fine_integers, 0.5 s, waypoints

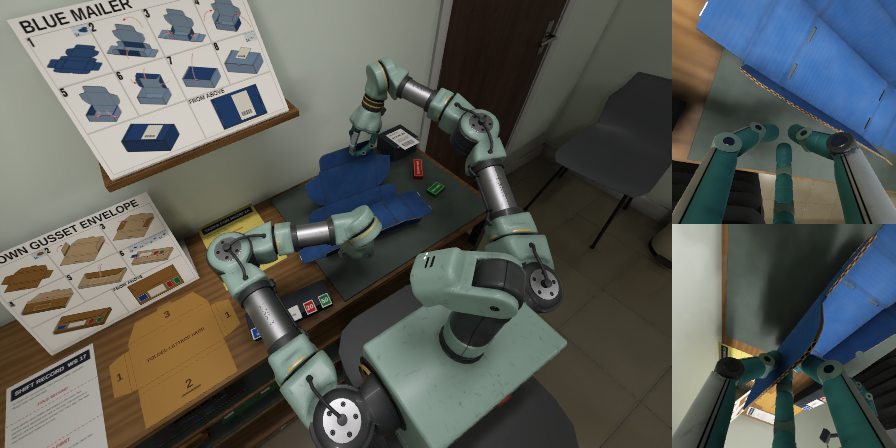R 638 -204 231, 9 32 -94, -99 13 -5, 0, tips 0 -10 146, 5 3 145, -4 3 146. L 415 -55 88, 35 -16 -92, 74 -55 38, 13, tips 0 14 147, 13 -8 146, -13 -8 147. Base. Camera -42 234 862, 57 -29 -77, -52 -85 -6
63783,-20410,23089,-18892,21322,2595,0,0,-986,14552,502,334,14543,-405,302,14576,41495,-5543,8778,24980,12830,3423,1313,0,1374,14682,1281,-763,14647,-1299,-759,14651,0,0,0

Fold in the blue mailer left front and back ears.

64106,-20420,22971,-18866,21287,2569,4231,0,1949,12418,-2825,-1665,11001,3071,-1746,10958,41227,-1158,6670,27026,2115,4532,0,0,454,14689,492,-252,14663,-509,-299,14667,5,-13,-1
